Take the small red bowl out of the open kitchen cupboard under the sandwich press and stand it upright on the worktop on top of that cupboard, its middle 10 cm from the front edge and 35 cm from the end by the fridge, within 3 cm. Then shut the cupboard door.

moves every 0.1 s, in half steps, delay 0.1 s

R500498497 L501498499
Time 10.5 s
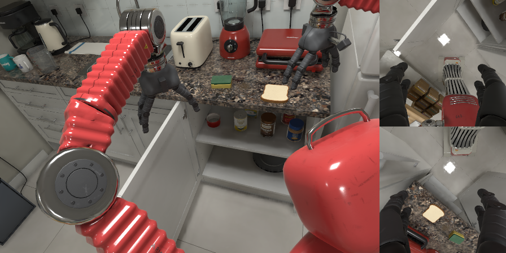C543 R573608404500600500408500461126t518426647i518574647m482574647r482426647e642573366 L469603373500600500592500539126t518574647i518426647m482426647r482574647e448566296

R499492474504498507500 L494504500501498499500
R492482437511498515500 L483514502506498497500
R489476407514496522500 L473522503510496493500
R489478392515494529500e570516461 L464530505513494491500
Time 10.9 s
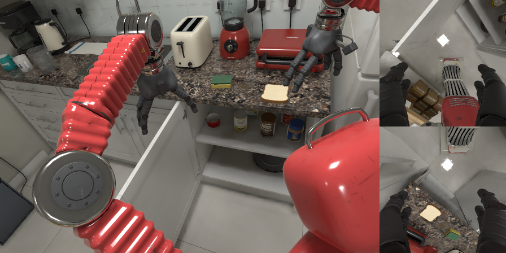C543 R572607396494600504409496460126t518426647i518574647m482574647r482426647e646573363 L467605374501600502592498540126t518574647i518426647m482426647r482574647e447567296

R494490395512492535500e577534466 L456542510515494489500e446536476
R501500402509492537500e581548470 L448550514518494490500e433552474
R504508418504490537500 L445552514520492490500
R506514432502488538500 L441554513522492488500
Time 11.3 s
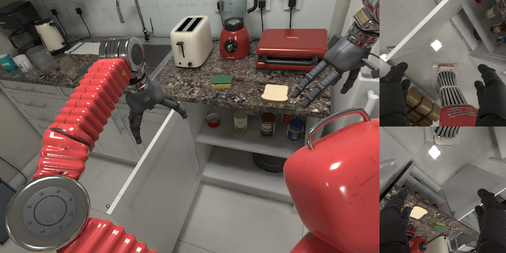C543 R570605376469594512414478454126t518426647i518574647m482574647r482426647e661578356 L457614376508599514589486543126t518574647i518426647m482426647r482574647e436574291

R510518451499488538500 L444554513522494488500
R512520468497490538500 L441556515522494488500
R512518481494490538500 L440558514522494488500
R513518488492490539500 L440556514522494488500
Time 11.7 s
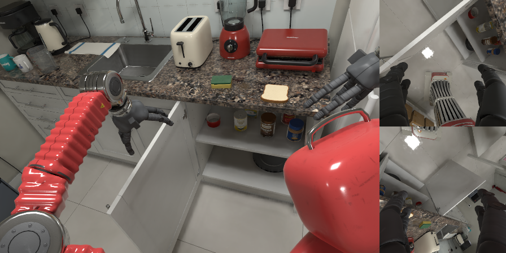C543 R572610366442581507429453448126t518426647i518574647m482574647r482426647e678599352 L444628380516594531585471544126t518574647i518426647m482426647r482574647e422588282

R519520494492490539500 L441556513523494490500
R520522498492492539500 L441556515525494491500e468550464
R521526503491494538500 L441558515522496491500
R522528507488496538500 L441556515522496491500
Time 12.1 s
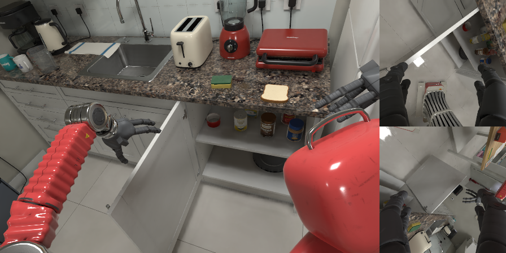C543 R574613366423564500446435447126t518426647i518574647m482574647r482426647e685617350 L433638383521587545581459542126t518574647i518426647m482426647r482574647e417596277

R523528511488496538500 L443558514523496493500
R526532511488498538500 L440558514523496493500
R526534511487500536500e504618448 L443556514523498493500
R525538513484500536500e499612439 L441556515523498493500
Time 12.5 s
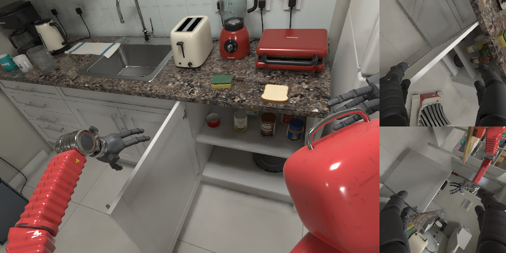C543 R579620368408538493469417454126t518426647i518574647m482574647r482426647e689649340 L420652387525577559577447536126t518574647i518426647m482426647r482574647e411610271

R522540512484502536500 L441558515524498494500
R519540512485504537500 L441558515523498496500
R515544514484506536500 L441558515523500496500
R511544515483508534500 L441558515523500496500
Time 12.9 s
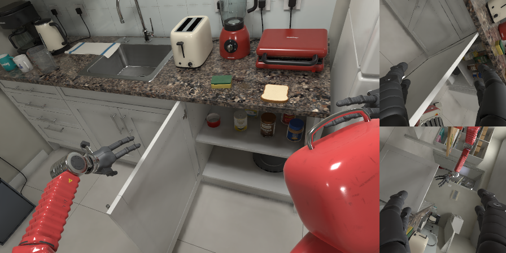C543 R583628371401511493492407464126t518426647i518574647m482574647r482426647e686670327 L408664391527565571575439527126t518574647i518426647m482426647r482574647e409620269

R505544514483508534500 L441558515523500496500
R501542516483510534500 L441558515523500498500
R495542518481512533500 L444556515523500498500
R489542521479512530500 L445554514523500498500
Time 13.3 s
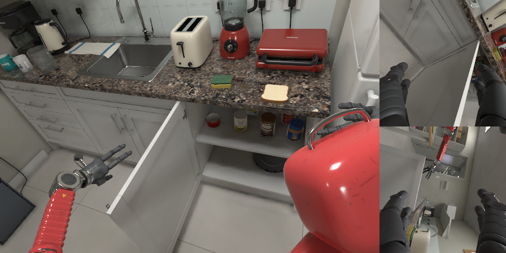C543 R583637375401486500513404477126t518426647i518574647m482574647r482426647e678686314 L396676395529552580573434517126t518574647i518426647m482426647r482574647e409631272

R479542522477514529500 L450548513520502498500
R472540525476516527500 L457542512516502499500
R466540528475516526500 L467534511513502499500
R460538530475516526500 L474526507511500501500
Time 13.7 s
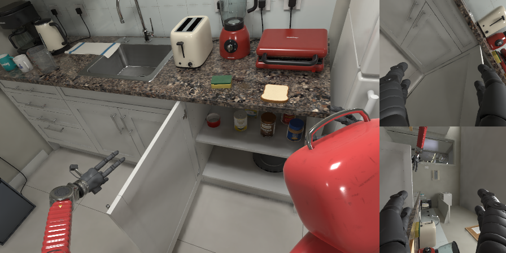C543 R578645381406468514531405491126t518426647i518574647m482574647r482426647e669696306 L387685397531542585573432508126t518574647i518426647m482426647r482574647e410642279

R453534532472516523500 L484514503
R449532533471518521500 L493504501503500500500
R446530533472518520500
R443530532472518520500
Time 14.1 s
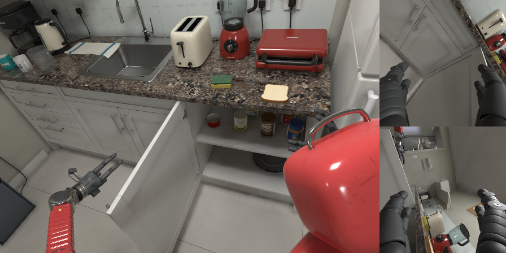C543 R569651387414459530544410503126t518426647i518574647m482574647r482426647e662702304 L384687398530540587573432506126t518574647i518426647m482426647r482574647e411644281

R439528534471518518500
R440526532471520518500
R436524533469520520500
R433522530471520518500
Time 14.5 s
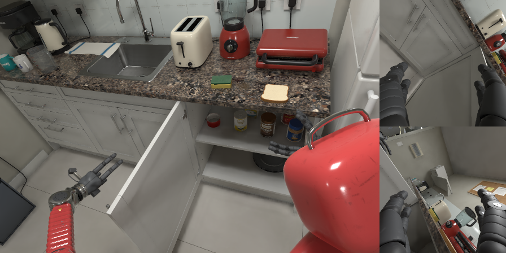C543 R555658396427455552559421515126t518426647i518574647m482574647r482426647e648711306 L384687398530540587573432506126t518574647i518426647m482426647r482574647e411644281

R429520532469520517500
R426518529469520517500e430528539
R416514530468520515500e420526548 Le499492501
R411512529467518514500e408522553
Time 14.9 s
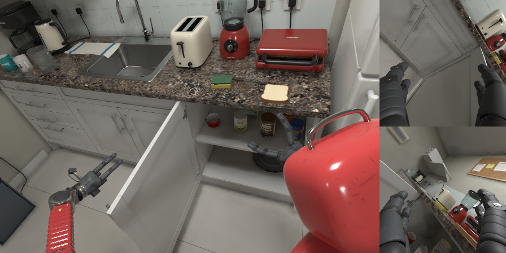C543 R541662402440459569570432521126t518426647i518574647m482574647r482426647e637716311 L384687398530540587573432506126t518574647i518426647m482426647r482574647e411644281

R402508532464512511500e399514561
R395504533461508508500e392508568
R396498534460502504500
R403496536460496501500
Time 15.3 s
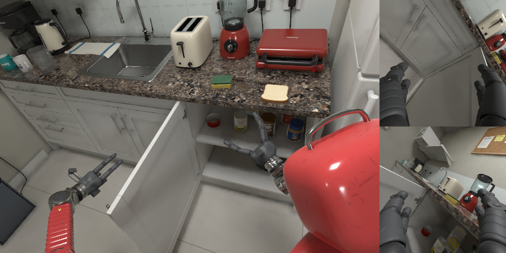C543 R518664410449478583577445532126t518426647i518574647m482574647r482426647e610719326 L384688398530540587573432506126t518574647i518426647m482426647r482574647e411643281

R412494539460490498500
R423492543460486498500
R435488545462484499500e447460591
R445484544463482498500e459454588
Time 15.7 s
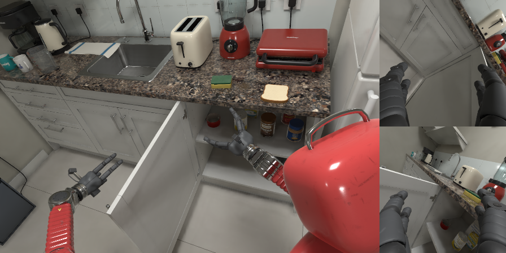C543 R503664417443498582574454550126t518426647i518574647m482574647r482426647e597715338 L384687398530540587573432506126t518574647i518426647m482426647r482574647e411643281

R454482544463480498500e466450585
R458478543465480500500e469448579
R463478539465478500500
R465476539466478501500
